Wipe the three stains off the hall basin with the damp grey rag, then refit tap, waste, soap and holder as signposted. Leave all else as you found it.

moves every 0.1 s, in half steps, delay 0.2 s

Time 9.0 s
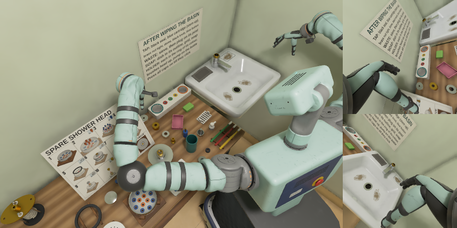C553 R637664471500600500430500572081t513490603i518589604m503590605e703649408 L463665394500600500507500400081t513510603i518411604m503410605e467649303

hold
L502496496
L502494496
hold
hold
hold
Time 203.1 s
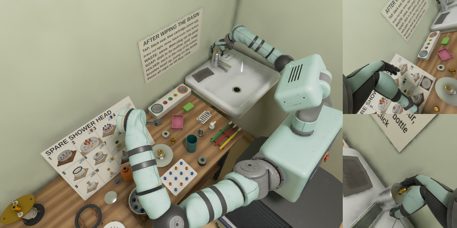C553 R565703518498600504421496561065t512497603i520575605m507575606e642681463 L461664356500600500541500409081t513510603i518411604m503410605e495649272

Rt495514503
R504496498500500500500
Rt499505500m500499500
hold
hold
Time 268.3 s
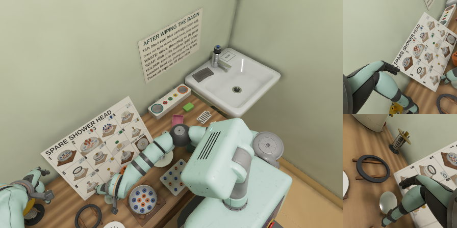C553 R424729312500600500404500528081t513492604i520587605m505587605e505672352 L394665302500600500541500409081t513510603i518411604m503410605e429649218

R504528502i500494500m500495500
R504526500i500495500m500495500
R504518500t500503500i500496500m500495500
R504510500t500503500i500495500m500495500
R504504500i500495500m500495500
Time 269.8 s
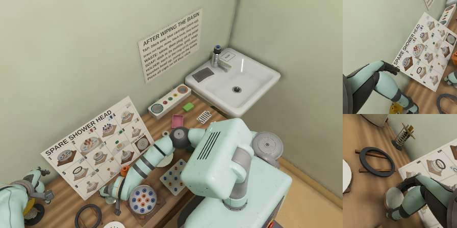C553 R425737312500600500404500528053t513503604i520568605m505567605e505675351 L394665302500600500541500409081t513510603i518411604m503410605e429649218

Rt501522498i500490499m499491498
Ri499489499
Rt501521498i499488499m500490498
hold
hold
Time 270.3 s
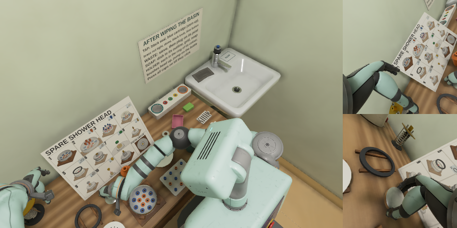C553 R425737312500600500404500528049t513506604i520568605m505568605e505675351 L394665302500600500541500409081t513510603i518411604m503410605e429649218

R504470500
R504440502e498464508
R508414506e499432512
R513394513e505420520
R525384527500502500500e514424537
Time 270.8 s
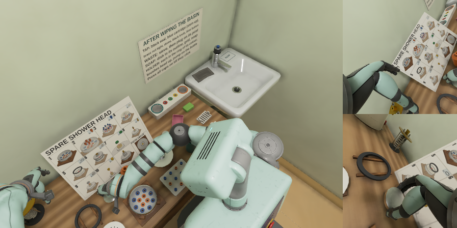C553 R425726313500600500404500528049t513506604i520568605m505567605e505667353 L394665302500600500541500409081t513510603i518411604m503410605e429649218

R538388544e526432555
R551404564500504498500e539446572
R563422581500504498500e550462584
R572446591500504498500e562472591
R578466598500506498500e570476587
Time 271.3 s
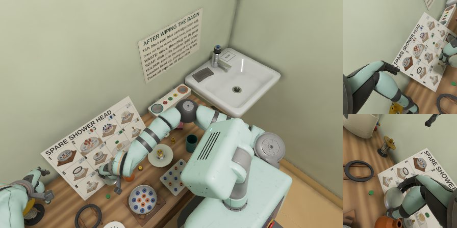C553 R436700327500600500405500531049t513506604i520568605m505567605e514649371 L394665302500600500540500409081t513510603i518411604m503410605e429649218

R580482600500506498500e578490586
R580494600500506498500e583502580
R580504602500506498500e587508572
R580508602500506498500
R580512602500506498500t503521498
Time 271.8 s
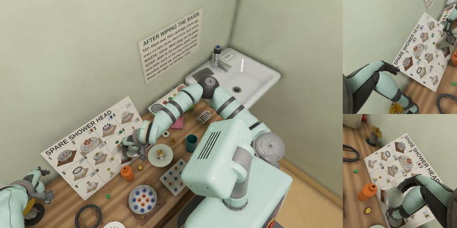C553 R457696354500600500407500536049t513506604i520568605m505567605e537646394 L394665302500600500541500409081t513510603i518411604m503410605e429649218

R582512602500506498500
R582512602500506498500
R584512600500506498500
R584510598500508498500
R586510596500510500500
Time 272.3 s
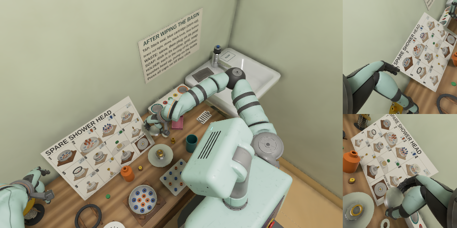C553 R479700382500600500409500541049t514506605i520568605m505567605e567650406 L394665302500600500541500409081t513510603i518411604m503410605e429649218

R586512592500510500500
R588510590502510498500
R590510588502512498500t500521497
R590510586500514498500
R590510582500514500500
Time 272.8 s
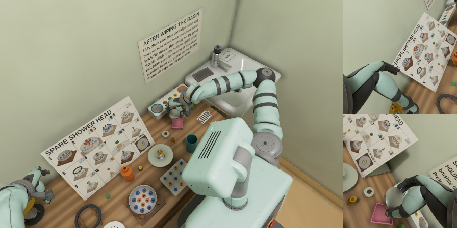C553 R502703407500600500413500549049t514506604i520568605m505567605e597652405 L394665302500600500541500409081t513510603i518411604m503410605e429649218

R591508580500516500500
R595508578500516498500
R595510576500518498500
R595510574502518500500
R597510572502520500500
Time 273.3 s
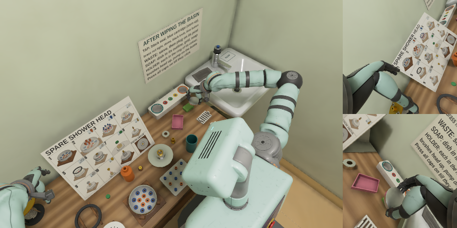C553 R528707430500600499421501562049t513506604i520568605m505567605e617649396 L395665302500600500541500409081t513510603i518411604m503410605e429649218

R599510570500520500500
R599508568500520500500
R597508568500520498500
R597510568500520498500
R597510570502520500500
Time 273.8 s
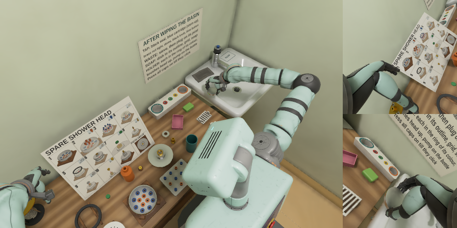C553 R552710448500600499433500574049t513506604i520568605m505567605e625646389 L395665302500600500541500409081t513510603i518411604m503410605e429649218

R597510570502520500500
R599514568500520498500
R597518568500520498500
R593524566502520500500
R585530562502518500500
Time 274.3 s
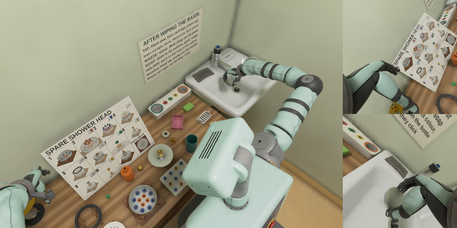C553 R582715469500600499450501586049t513506604i520568605m505567605e626647388 L395664302500600500541500409081t513510603i518411604m503410605e429649218

R568536547502514498500
R547538532500510498500e477528525
R525532515e479518519
R506520504502502500500
R500508498
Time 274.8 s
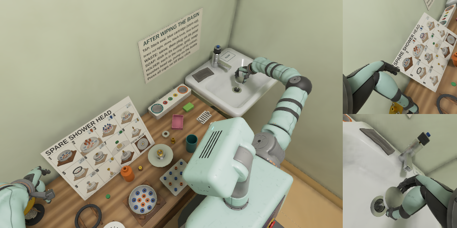C553 R598724481500600499460501591049t513506604i520568605m505567605e622652393 L395664302500600500541500409081t513510603i518411604m503410605e429649218

R500500496
hold
hold
hold
hold
hold
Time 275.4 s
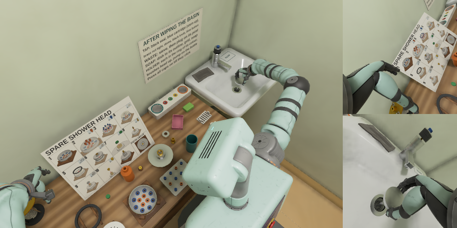C553 R598726481500600500460500592049t513506604i520568605m505567605e621653394 L395665302500600500541500409081t513510603i518411604m503410605e429649218

R498496496
R496496496
hold
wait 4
R504512500
R504530502
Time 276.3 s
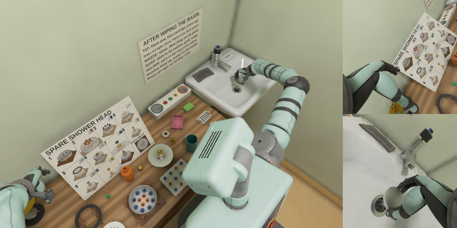C553 R598726481500600500460500592049t513506604i520568605m505567605e621653394 L395664302500600500541500409081t513510603i518411604m503410605e429649218

R504534502
R502530500
R502524498
R500514498
R502504498
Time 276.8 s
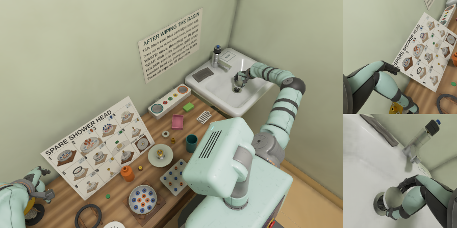C553 R598734482500600500460500592049t513506604i520568605m505567605e619657396 L395665302500600500541500409081t513510603i518411604m503410605e429649218

R500500498
hold
Rt502521498i498488498
Rt502516499i498491499m500494499
R500496498t501505500i500497500m500498500
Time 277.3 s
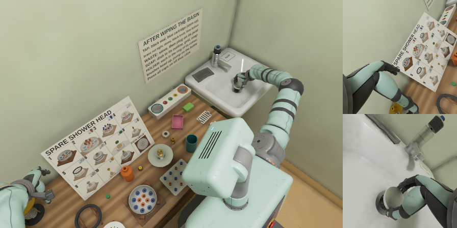C553 R598736482500600500460500592049t513506604i520568605m505567605e619659397 L395665302500600500541500409081t513510603i518411604m503410605e429649218

R500494498t500499500i501501500m500501500
Ri501501500m500501500
R500494498t500499500i500502500m500502500
Rt500498500i500502500m500503500
R502492498t500495500i500507500m500507500
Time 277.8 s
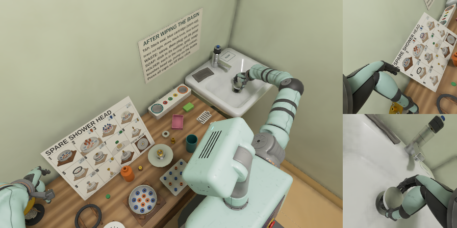C553 R598736482500600500460500592053t513504604i521569605m505568605e619658397 L395665302500600500541500409081t513510603i518411604m503410605e429649218

R502482498i500507500m500508500
R500474500t500498500i499505500
R491480516t500501500
R483490533
R480498541
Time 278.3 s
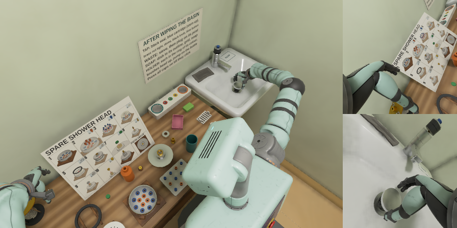C553 R598732482500600500460500592064t513500604i520577605m505576605e618658397 L395664302500600500541500409081t513510603i518411604m503410605e429649218

R480500539
R489502522
R498502504
R502506498e498520502
R504512500t499501500
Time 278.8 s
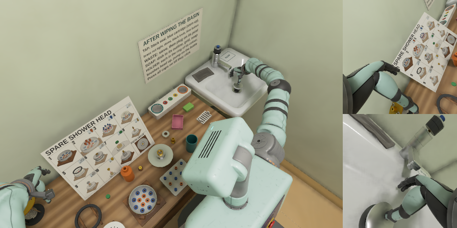C553 R594733491500600499460501592064t513501604i520577605m505577605e610665402 L394665302500600500541500409081t513510603i518411604m503410605e429649218

R504516500
R502518500
R504516500t499502501
R504514500
Rt498503501e504518496
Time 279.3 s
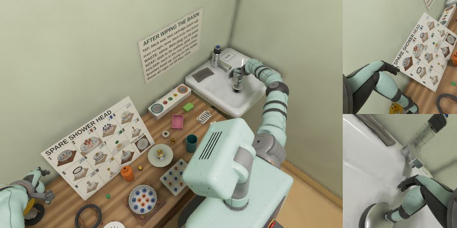C553 R594735492500600499460501592065t514500604i520577605m505577605e609669402 L394665302500600500541500409081t513510603i518411604m503410605e429649218

hold
Rt498504500
Rt497504500
hold
Rt497505500
R504510502t497502501i500503500m500504500
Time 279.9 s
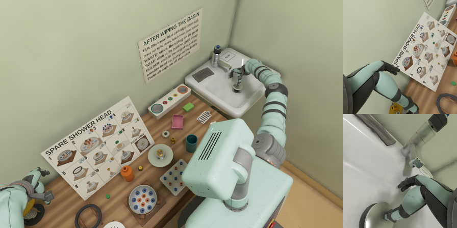C553 R594735491500600498461502592065t514500604i520577605m505577605e610670402 L394665301500600500541500409081t513510603i518411604m503410605e428649218

R504490500t496498501i500506500m500506500
R502460498t496497501
R502418494502498502500t499496500m500503500
R501392482500496500500t502498499
R502396464500494500500
R502416450500490500500
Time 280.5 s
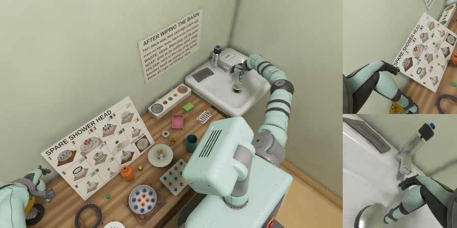C553 R594720491500600499459501591074t511496605i520583605m506583605e615661399 L395664302500600500541500409081t513510603i518411604m503410605e429649218

R505454434498484500500t501499500
R504488420498480502500
R486508407500474502500
R462514402500472500500
R436512411498470500500
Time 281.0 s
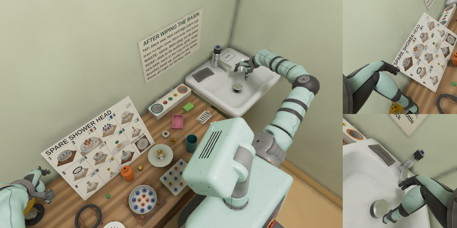C553 R594710474501600499447501585075t513496605i520583605m506583605e625648389 L395664302500600500541500409081t513510603i518411604m503410605e429649218

R417510426498470502500
R405508436498472502500
R398506441498472502500
R398504443498472502500
R398502441498474502500
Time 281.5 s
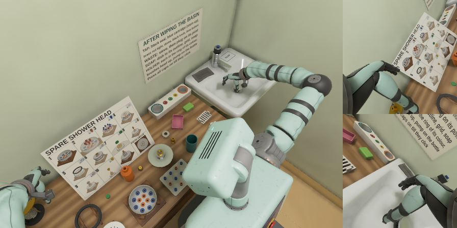C553 R571713452501600500425501566075t513496605i520583605m506583605e629641383 L395665302500600500541500409081t513510603i518411604m503410605e428649218

R398502441500474502500
R398504443500474502500
R398504443500474502500
R400504444500472500500e458534542
R398502443500472502500e450534544
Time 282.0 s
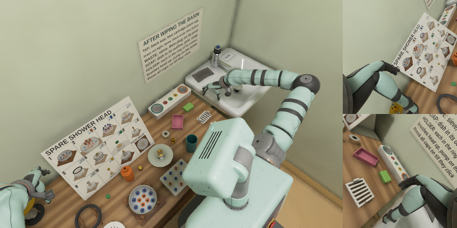C553 R542715437501600500411501545075t513496605i520583605m506583605e623649391 L395665302500600500541500409081t513510603i518411604m503410605e429649218

R398500443500474502500e446544544
R402504442500474502500e438546543
R402506444500474502500e432542539
R408516448500476502500e426540535
R420530454500478500500e427544529
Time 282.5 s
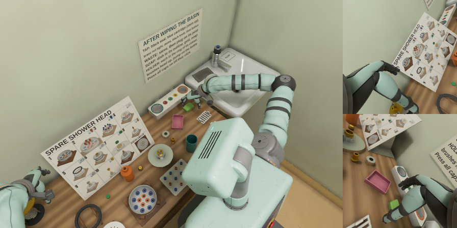C553 R517716423500600500403500523075t513496605i520583605m506583605e612657400 L395664302500600500541500409081t513510603i518411604m503410605e429649218

R445544468500486500500
R471550481500492502500
R490538492
R500524496
R502510498
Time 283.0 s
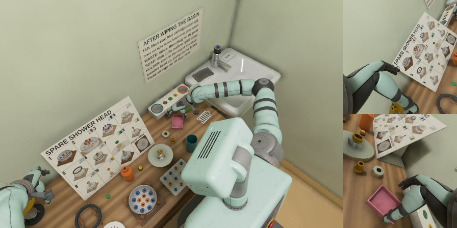C553 R501728414500600500400500508075t513496605i520583605m506583605e596669407 L394665302500600500541500409081t513510603i518411604m503410605e429649218

hold
hold
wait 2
R504498500
hold
hold
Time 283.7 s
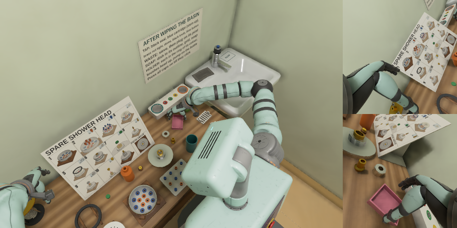C553 R501730414500600500400500509075t513496605i520583605m506583605e595670407 L394665302500600500541500409081t513510603i518411604m503410605e429649218

R502496500
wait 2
R502512500
R502526500500498500500
R502530500
R502528498
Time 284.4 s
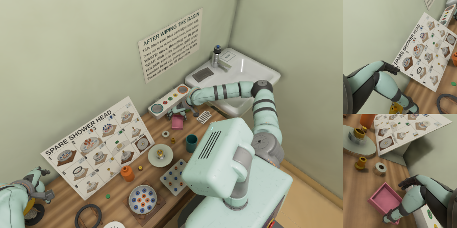C553 R501733415500600500400500508075t513496605i520583605m506583605e595671407 L394665302500600500541500409081t513510603i518411604m503410605e429649218

R502520498
R502512498
R502504498
hold
hold
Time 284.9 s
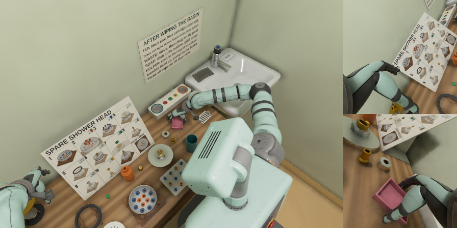C553 R501738415500600500400500508075t513496605i520583605m506583605e595674407 L395665302500600500541500409081t513510603i518411604m503410605e429649218

Rt500502500i500498500m500497500
Rt500504500i500496500m500495500
Ri500496500m500495500
Rt500503500i500496500m500495500
Rt500503500i500496500m500495500
Rt500503500i500496500m500495500
Rt500503500i500496500m500495500
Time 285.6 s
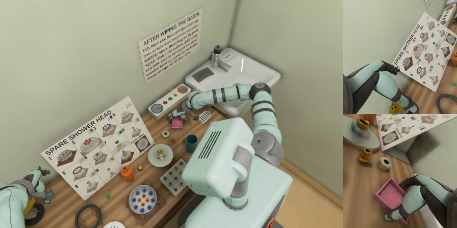C553 R501738415500600500400500508064t513501605i520577606m505576605e595674407 L394665302500600500541500409081t513510603i518411604m503410605e429649218

Rt500503500i500496500m500495500
Rt499498500i500496500m500501500
Ri500496500m500501500
Rt500503500i500499500m500498500
Rt501511500i500499500m500495499
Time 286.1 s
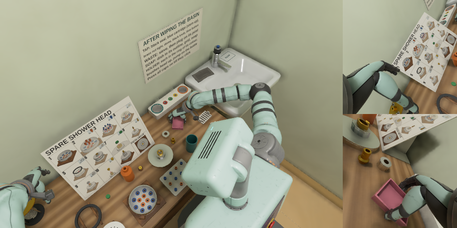C553 R501738415500600500400500508061t513500605i520572605m505574605e595674407 L394665302500600500541500409081t513510603i518411604m503410605e429649218

Rt501517500i500496500m500492499
Rt501514500
Rt500514500i499493500m500492499
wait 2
R502472500
R500444502500502500500
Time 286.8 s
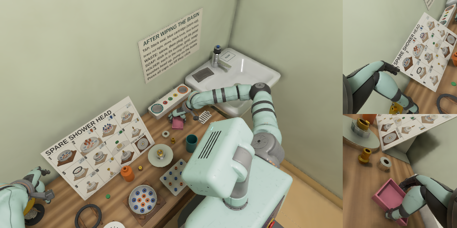C553 R501738415500600500400500508057t513503605i520572605m506572605e595674407 L394665302500600500541500409081t513510603i518411604m503410605e429649218

R497422512500512500500
R491408524500520500500
R486408535500528500500
R482418541500534500500
R484438537500532500500
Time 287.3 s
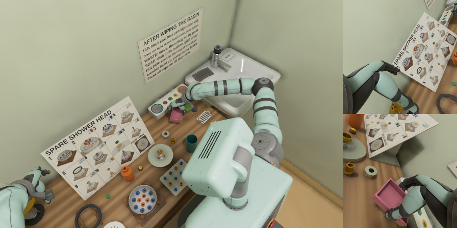C553 R499718420500600500402500522057t513503605i519572605m506572605e594665407 L395665302500600500541500409081t513510603i518411604m503410605e429649218

R489456530500526500500
R493470520500518500500
R498482510500510500500
R500492504
hold
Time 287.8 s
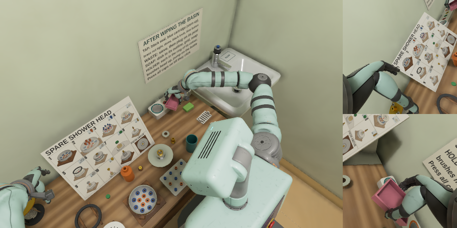C553 R496707427501600499409501542057t513503605i519572605m506572605e590661408 L394665302500600500541500409081t513510603i518411604m503410605e429649218

hold
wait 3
B500494500
B501483500
B502471500
B503461499
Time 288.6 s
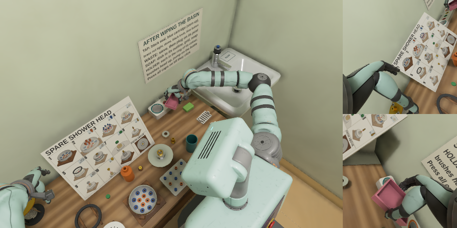C553 R496707428501600500409501542057t513503605i519572605m506572605e592661410 L395665302500600500541500409081t513510603i518411604m503410605e431649220

B504452499
R506498502 B504445499
Rt501514500 B504440499
B504436499
B505436499
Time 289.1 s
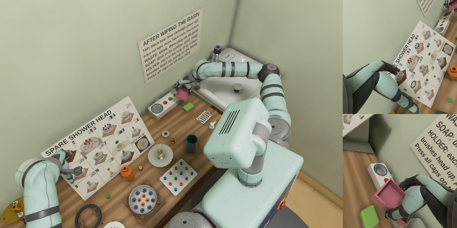C553 R514707448501600499410501543057t513503605i519572605m506572605e611661430 L413665323500600500540500408081t513510603i518411604m503410605e449649241

B505438499
B504442499
B503448499
B503457500
B503466500
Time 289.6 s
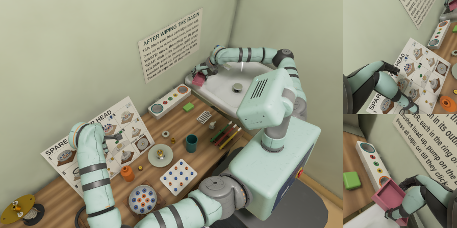C553 R536708471500600499410501543057t513503605i519572605m506572605e630661450 L434664347500600500540500408081t513510603i518411604m503410605e467649261

B502477499
B501489500
hold
R496494492502500500500
hold
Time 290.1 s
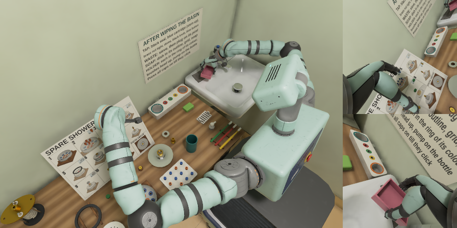C553 R547708484500600499410501543057t513503605i519572605m506572605e641661463 L445664359500600500540500408081t513510603i518411604m503410605e478649273

hold
hold
R506472500
R508444498
R524428497500502500500
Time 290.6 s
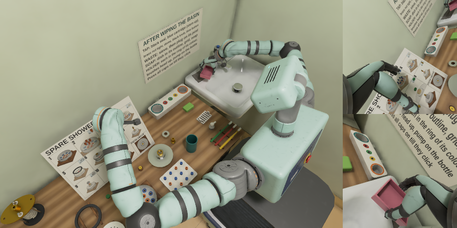C553 R547707483500600500410500543057t513503605i519572605m506572605e641660462 L445665358500600500540500408081t513510603i518411604m503410605e478649274

R546428498500506500500
R578446503500510500500
R602470506500512500500
R618494513500514500500
R619512523498516500500
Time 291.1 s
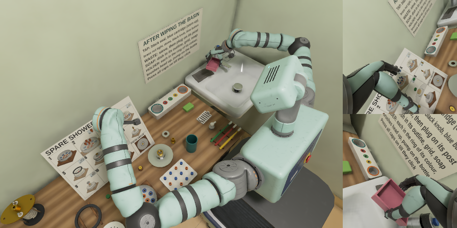C553 R559691483500600500412500548057t513503605i519572605m506572605e656651457 L444665358500600500540500408081t513510603i518411604m503410605e478649273

R606520547498516500500
R587520572500516498500
R560520595500516498500
R533520612500516500500
R513518619500514500500
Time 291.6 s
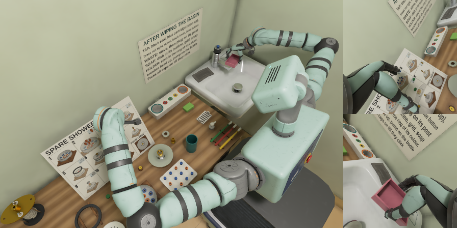C553 R587695496500600500420500560057t513503605i519572605m506572605e670648448 L445664358500600500540500408081t513510603i518411604m503410605e478649274

R501520622502514498500
R495526618502514498500e418540546
R491534608502512500500
R492540580504508500500
R496546550504506500500
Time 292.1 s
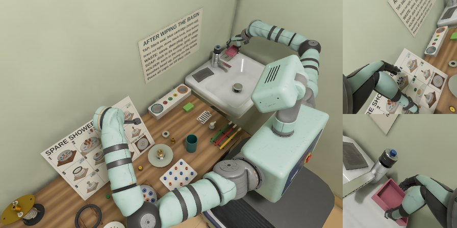C553 R589702529500600498429501570057t513503605i519572605m506572605e652658459 L445664358500600500540500408081t513510603i518411604m503410605e478648273

R497536524
R500524506
hold
hold
R498498498
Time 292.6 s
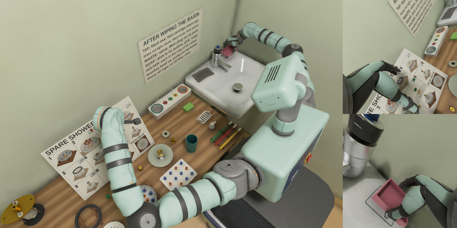C553 R589712539499600500431500572057t513503605i519572605m506572605e645664462 L445664358500600500540500408081t513510603i518411604m503410605e478648273

R498498498
hold
hold
hold
hold
